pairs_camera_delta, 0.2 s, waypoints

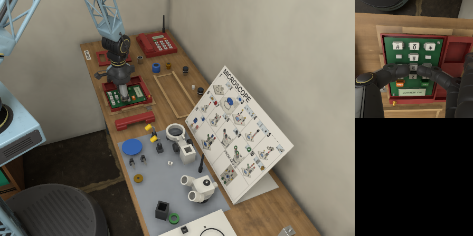R -251 -106 1319, -7 65 75, -37 -72 59, 12, tips 0 -20 158, 30 110 169, 0 16 161, -30 110 169. Base. Camera 933, 5 -69 -72

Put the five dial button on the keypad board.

grip=+1 thumb thumb_x=+0 thumb_y=-1 thumb_z=+0 index index_x=+0 index_y=+9 index_z=-7 middle middle_x=+0 middle_y=+1 middle_z=+0 ring ring_x=+0 ring_y=+8 ring_z=-6 | base forward=+0 left=+0 turn_left=+0.0
